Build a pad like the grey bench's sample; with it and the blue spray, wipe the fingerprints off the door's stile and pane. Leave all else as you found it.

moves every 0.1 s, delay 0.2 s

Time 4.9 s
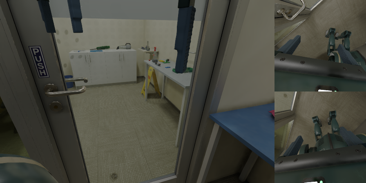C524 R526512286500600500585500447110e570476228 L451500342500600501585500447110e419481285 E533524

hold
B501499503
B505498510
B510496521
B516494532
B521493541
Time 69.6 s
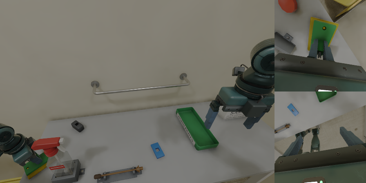C537 R566580315500600500600500501110e624548272 L393644321509599511428499569015e368546256 E500537

L499522498
L499522498
L499520499
L499511499
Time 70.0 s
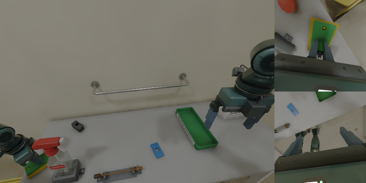C536 R566580315500600500600500501110e624548273 L392645322509599511428499569015e367547258 E500537

L499499499
L500487499
L501478500
L501483500
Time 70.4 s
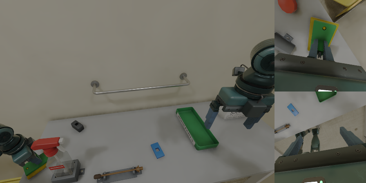C537 R567580315500600500600500501110e625547272 L393643320509599510428499569015e368546255 E500537

L500494500
hold
L500499500
L501498501
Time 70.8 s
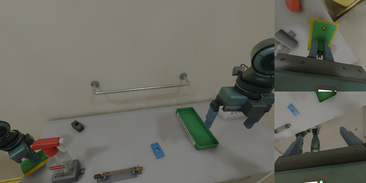C537 R567580315500600500600500501110e625547272 L393638321509599510428499569015e367545253 E500537

L509490510500502500500
L520480522500505500500
L532479531500509500500
L541484535500511500500
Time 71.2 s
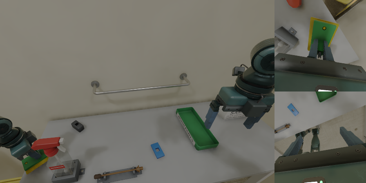C537 R567580315500600500600500501110e625548272 L395635324509599510429499571015e368545254 E500537

L548490532500511500500e520498544
L552493527500511499500e522497541
L555496520500512499500e524499538
L557498515501511499500e526501536
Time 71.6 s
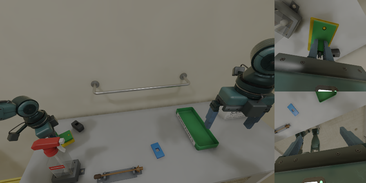C537 R567580315500600500600500501110e625547272 L414629337511599508441500581015e374544270 E500537

L558501509501511500500e528501534
L559502505500511500500
L559503501500510499500
L559504498500509499500
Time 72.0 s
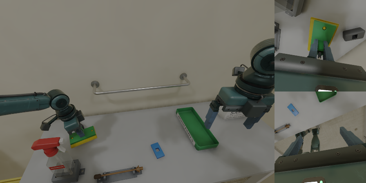C537 R567580315500600500600500501110e625547272 L439628343512599507456499590015e385544286 E500537

L558505496500509500500e534504525
L559505495501509500500e539504525
L559505493501509500500e540505522
L559506491500509499500e541507519
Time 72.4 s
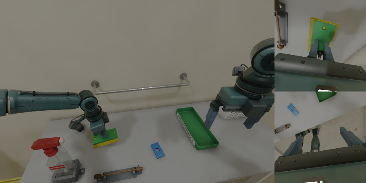C537 R567579315500600500600500501110e625547272 L465630342513599505470500595015e399546298 E500537

L557507490500508499500e542509516
L556507490500508500500e544511513
L542513492500506500500e536513508
L525522495500503499500e523514503
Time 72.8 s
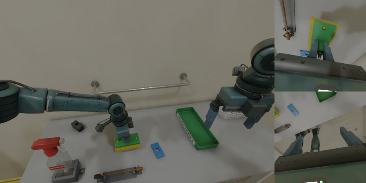C537 R567580315500600500600500501110e625548272 L491633339514599503482499598015e418549307 E500537

L510524498
L502521500500501500521
L500512500
hold
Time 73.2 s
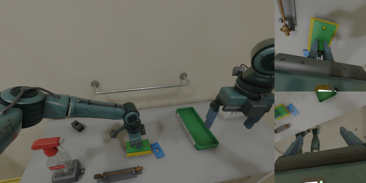C537 R567580315500600500600500501110e625547272 L501642337515599502487500599015e429555309 E500537

hold
hold
hold
R490513505500487500482 L497481500
R480526509500474500500 L493461499
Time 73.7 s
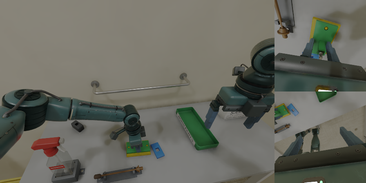C537 R567580315500600500600500501110e625547272 L501644337514599502487500599036e430557309 E500537

R476531511500469500500 L488454498501503500500e480469500
R477530511500469500500 L482457495501509500500
R477530511500469500500 L471460490501518501500
R477530511500469500500 L462464486501526502500
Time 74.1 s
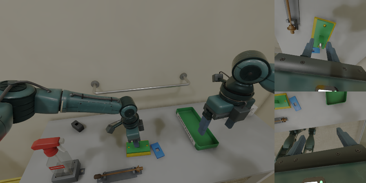C537 R560589318500600500595500531092e621552278 L498631336514599503489499599036e425549309 E500537

R477529511500469500500 L459467486501530502500
R477529511501469500500 L460468487501531502500
R477530511501469500500 L461469488501531502500e468481481
R477530511500469500500 L462470489501531502500e471482480
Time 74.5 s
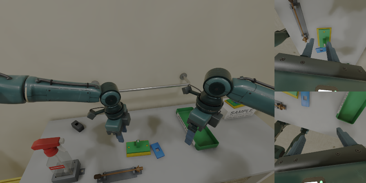C537 R550602323500600499570500571092e614558285 L483614331513599500524497597036e409539304 E500537

R477530511500469501500 L462470489502531502500e472486478
R477530511500469501500 L462471489502531502500e471488475
R477530511500469500500 L462472489502531502500
R478529511501469500500 L461473488501530503500
